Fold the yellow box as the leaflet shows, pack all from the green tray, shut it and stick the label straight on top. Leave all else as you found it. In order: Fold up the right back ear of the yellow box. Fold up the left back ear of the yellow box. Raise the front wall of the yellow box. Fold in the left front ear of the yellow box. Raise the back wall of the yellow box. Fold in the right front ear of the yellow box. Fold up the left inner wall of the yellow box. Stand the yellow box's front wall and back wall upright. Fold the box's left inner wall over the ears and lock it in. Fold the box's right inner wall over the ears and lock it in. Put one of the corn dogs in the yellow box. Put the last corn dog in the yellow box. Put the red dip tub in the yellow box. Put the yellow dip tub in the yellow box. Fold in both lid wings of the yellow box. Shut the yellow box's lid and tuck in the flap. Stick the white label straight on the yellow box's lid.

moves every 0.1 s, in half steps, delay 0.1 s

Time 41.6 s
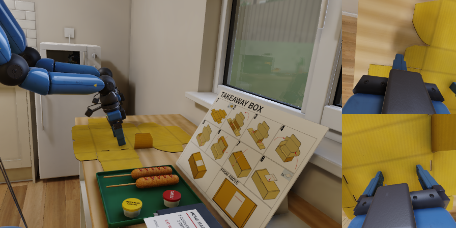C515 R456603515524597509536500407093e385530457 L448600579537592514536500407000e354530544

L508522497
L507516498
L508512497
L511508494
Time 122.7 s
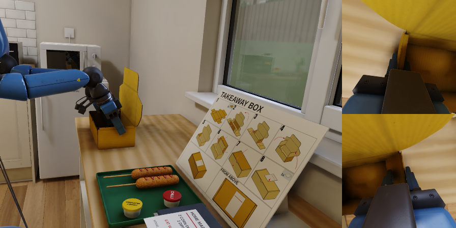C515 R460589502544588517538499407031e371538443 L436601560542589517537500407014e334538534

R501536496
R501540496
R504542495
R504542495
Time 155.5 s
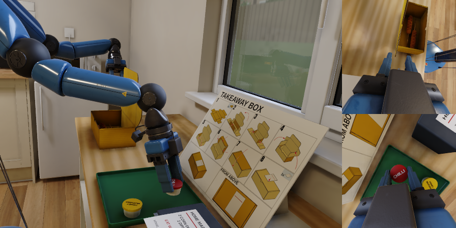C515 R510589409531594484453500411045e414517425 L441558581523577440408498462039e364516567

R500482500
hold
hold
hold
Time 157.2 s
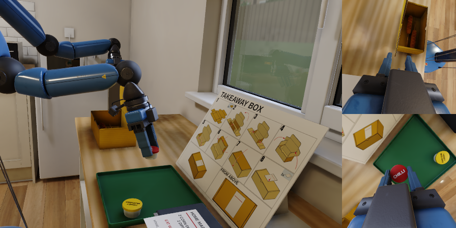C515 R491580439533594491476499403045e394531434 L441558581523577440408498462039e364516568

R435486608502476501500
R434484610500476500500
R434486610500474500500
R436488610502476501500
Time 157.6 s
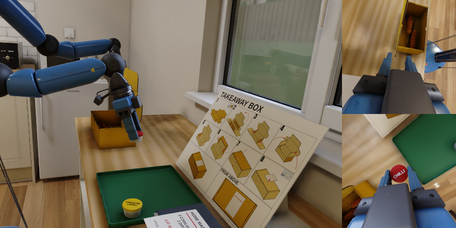C515 R477577462535594497494499400045e383535438 L441558580523577440408498462039e364516567

R442490612501478503500
R447494615499480502500
R453496617500482500500
R456498618502484501500
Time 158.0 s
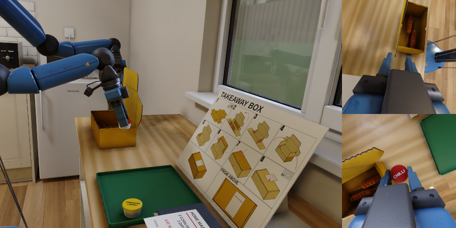C515 R465575487534594503510499401045e378536444 L441558581523577440408498462039e364516567

R458500619502484501500
R458500619500484500500
R458500619500484500500
R458498619502484501500
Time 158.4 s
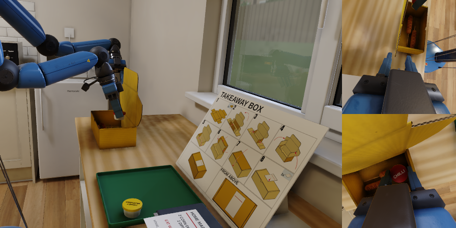C515 R455575513534594506522499402045e379534453 L441558581523577440408498462039e364516567

R459498617502484501500
R459498617502484501500
R462504614502484501500
R487532594502488501500
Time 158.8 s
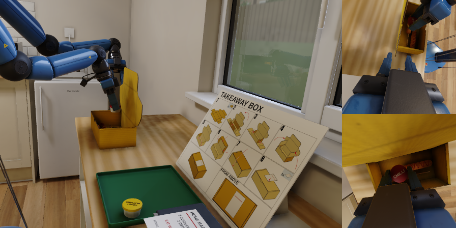C515 R446575540532594511534499406045e381528466 L441558581523577440408498462039e364516567

R515562568500492500500
R519586533
R512600509
R505584498
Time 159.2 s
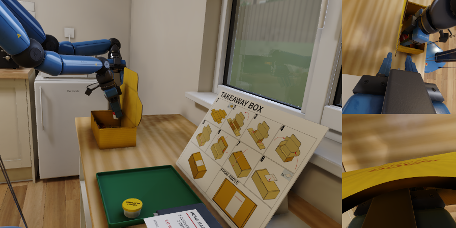C515 R447590552531594512538499408045e386519479 L441558581523577440408498462039e364516567

R501548496503500499510
R500522496
hold
hold
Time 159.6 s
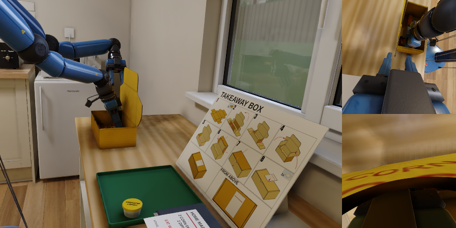C515 R448600552532594513538500408045e388515482 L441558581523577440408498462039e364516567

hold
hold
R500500500
hold
hold
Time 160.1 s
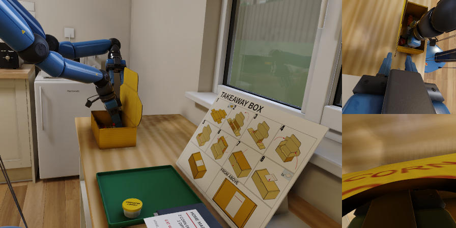C515 R448600552532594513538500408055e388515482 L441558581523577440408498462039e364516567

R498460499
R495422496
R492412488500502500500
R484422464500506500500
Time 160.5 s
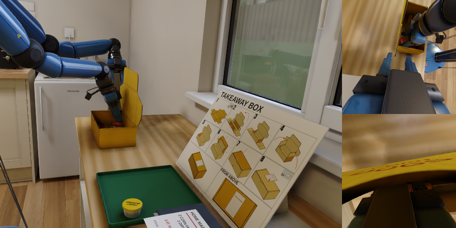C515 R447589551532594513538500408055e386519479 L441558581523577440408498462039e364516567

R480432436499512502500
R498454405499522502500
R526480382498532499503
R544498369498538499500
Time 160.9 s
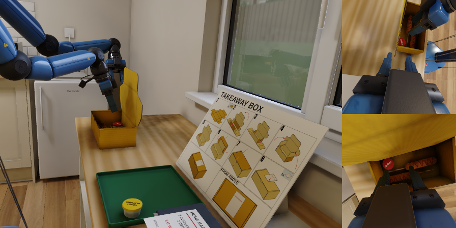C515 R446577535533594509526500404055e380528467 L441558581523577440408498462039e364516568

R547502366500538500500
R547502366500538500500
R545500367498540499500
R545500367498540499500
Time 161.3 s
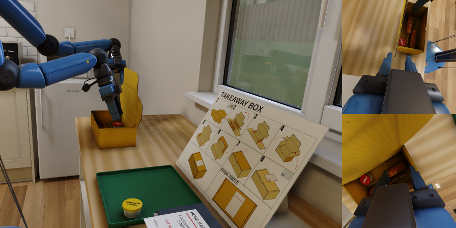C515 R456577506534594500498501400058e378534454 L441558581523577440408498462039e364516567

R543502367498538499500
R541504366498534499500
R539504367500530500500
R535506366500528500500
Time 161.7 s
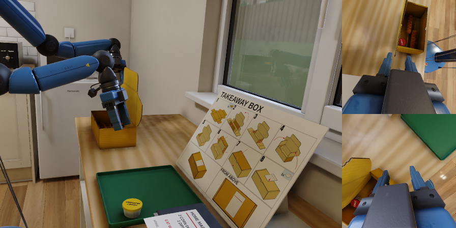C515 R465578477533594490471500404058e378536445 L441558581523577440408498462039e364516567

R532508367498526499500
R532510367498526499500
R530510366498526499500
R530510366498524499500
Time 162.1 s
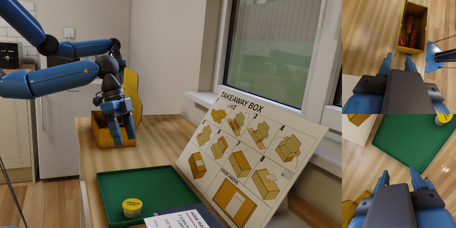C515 R473579448530594484452500412058e379537437 L441558581523577440408498462039e364516567

R532510367498524499500
R532508367500524500500
R532508369500524500500
R532510369498526499500
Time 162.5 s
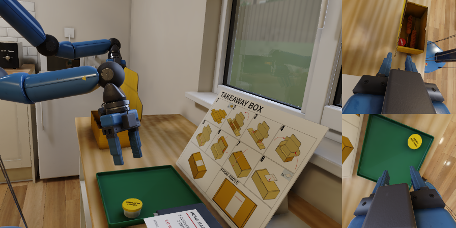C515 R480582418526594479437500422058e383535431 L441558581523577440408498462039e364516567

R532508369498524499500
R522504405498516499500
R509502461
R502500494498502499500
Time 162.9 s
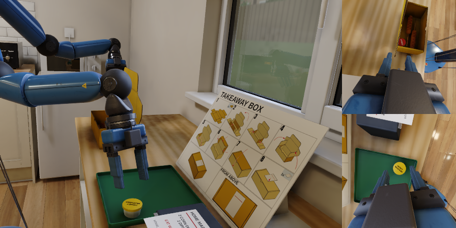C515 R485584395523594475426500432058e392532423 L441558580523577440408498462039e364516567

hold
R500498504500500500500
R502518501
R504546500
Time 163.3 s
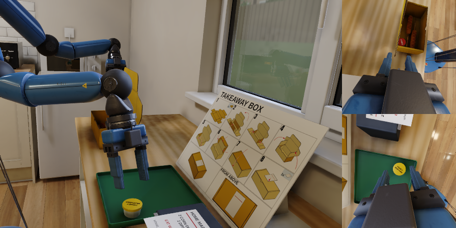C515 R485584396523594474426500433058e392532423 L441558581523577440408498462039e364516567

R503564499
R502566501
R500550500
R500530500
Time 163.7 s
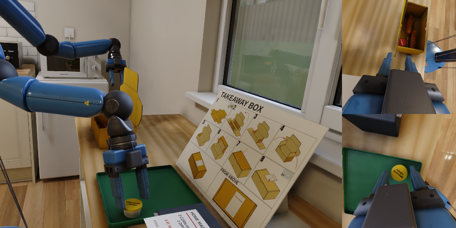C515 R486597395523594475426500433058e394531423 L441558580523577440408498462039e364516567

R500514500
hold
hold
R498498499500500500496
hold
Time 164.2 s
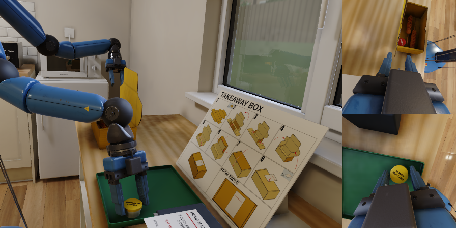C515 R486600395523594475426500433058e394531423 L441558581523577440408498462039e364516567

hold
R500500500
R500500500500500500496
hold
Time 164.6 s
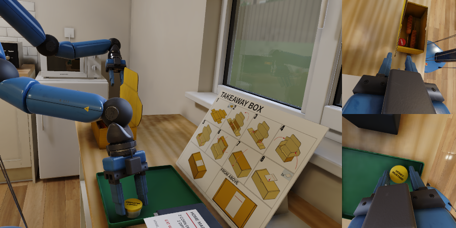C515 R486600395523594475426500433050e394531423 L441558581523577440408498462039e364516567

R500498500500500500496
hold
R500500500500500500496
hold
R500492500500500500496
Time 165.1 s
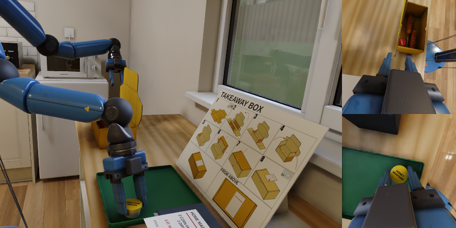C515 R486600395523594475426500433046e394531423 L441558581523577440408498462039e364516567

R500474500
R500452500
R500428500
R498426499
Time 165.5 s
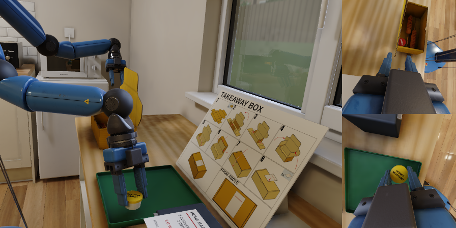C515 R486593395523594475426500433046e394531423 L441558581523577440408498462039e364516567

R498456499
R500488500
hold
R500500500
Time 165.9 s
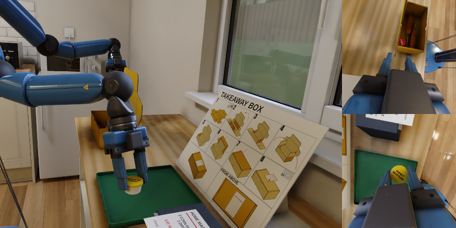C515 R486585395523594475426500433046e393531423 L441558581523577440408498462039e364516567

R496498516500496500500
R484492563500482500500
R474486606500472500500
R470484621500468500500
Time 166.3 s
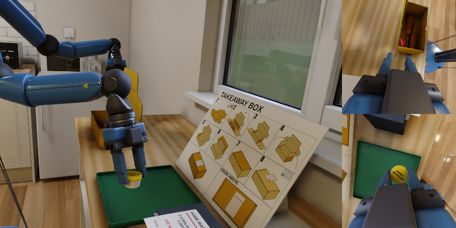C515 R484584404525594477432500426046e391533425 L441558580523577440408498462039e364516567

R471484624500466500500
R471486624502466501500
R472486622502466501500
R472486622502466501500
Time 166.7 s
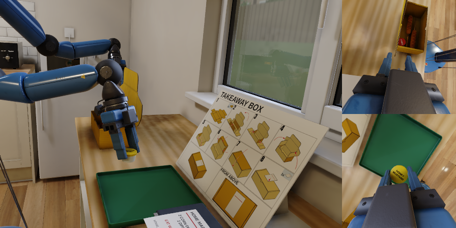C515 R477580432530594484453500412046e382536432 L441558581523577440408498462039e364516567

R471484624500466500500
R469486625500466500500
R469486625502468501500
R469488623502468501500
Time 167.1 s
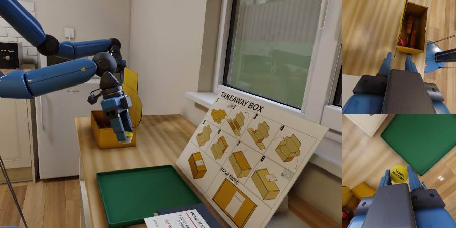C515 R470577459533594491477499403046e377537437 L441558581523577440408498462039e364516567

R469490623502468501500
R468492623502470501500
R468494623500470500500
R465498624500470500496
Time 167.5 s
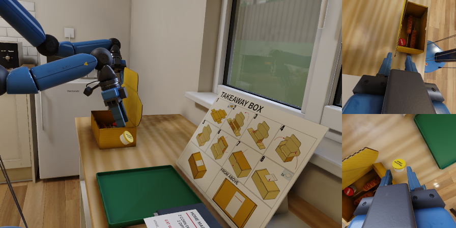C515 R463575486534594500500500400042e377536443 L441558581523577440408498462039e364516567

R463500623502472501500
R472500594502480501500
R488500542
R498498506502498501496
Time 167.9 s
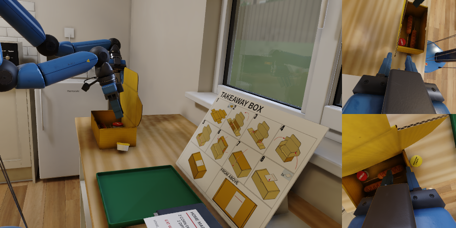C515 R457575509534594505517499402038e379534452 L441558581523577440408498462039e364516567

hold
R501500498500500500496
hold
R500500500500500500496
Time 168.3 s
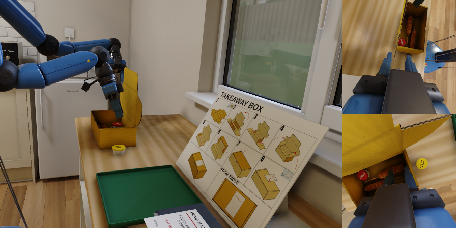C515 R457575508533594506518500402030e379534452 L441558580523577440408498462039e364516567

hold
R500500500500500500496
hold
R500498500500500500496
